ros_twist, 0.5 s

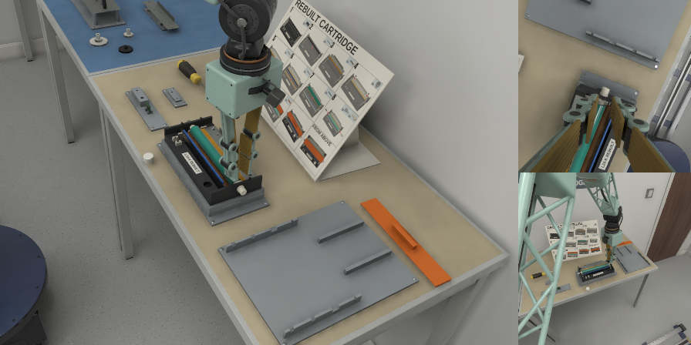R 625 -523 109, 1 -1 -100, -97 -23 0, 23. Base. Camera 197 -1220 818, 43 62 -66, 86 -50 8

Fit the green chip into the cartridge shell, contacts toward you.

twist: {linear: {x: -0.023, y: 0.201, z: 0.002}, angular: {x: 0.01, y: -0.01, z: 1.49}}
gripper: {position: 0.014}
cmd_vel: {linear: {x: 0.000, y: 0.000}, angular: {z: 0.000}}
